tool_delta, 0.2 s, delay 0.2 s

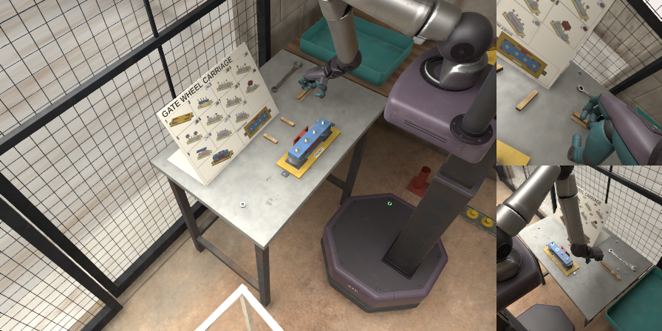R 182 1012 1052, 0 100 0, -76 0 65, 16, tips 17 25 106, 17 69 108, 6 44 74, -10 40 66, -21 39 60. Base. Camera 1883, -5 81 59, 100 6 0

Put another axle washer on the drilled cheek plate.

R407553514500500500501t500500500i500500500m500500500r500500500l500500500 B500500500
